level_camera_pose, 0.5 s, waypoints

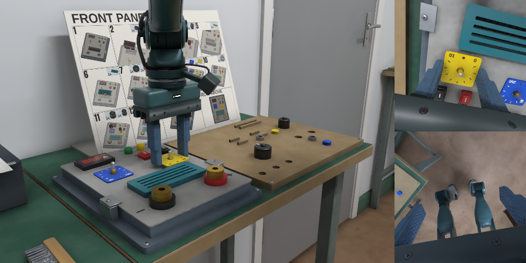R 527 -1 836, 0 100 0, 99 0 15, 110. L -51 234 616, 0 100 0, -74 0 -67, 49. Base. Camera 269, 0 30 95, 100 1 0
R632500459500600500599500515110 L487559404500600500426500433049 B500500500

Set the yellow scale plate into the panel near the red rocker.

L487560404500600500426500433039
